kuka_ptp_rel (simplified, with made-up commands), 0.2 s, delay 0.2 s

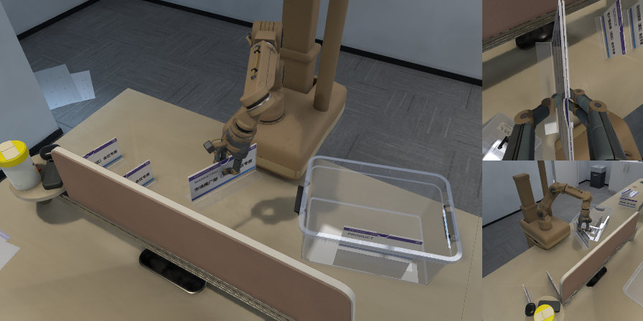R joints -22 28 78 -47 87 117, 415 59 261, 15 -32 -93, -43 -87 23, 0, tips 0 -8 121, 10 6 122, -10 5 122. Torso joints 429. Camera 955 431 949, -61 -36 -71, -50 87 -1

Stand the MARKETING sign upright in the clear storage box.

PTP_REL {A1 -7.29, A2 1.05, A3 -1.99, A4 -0.17, A5 1.48, A6 -0.58}
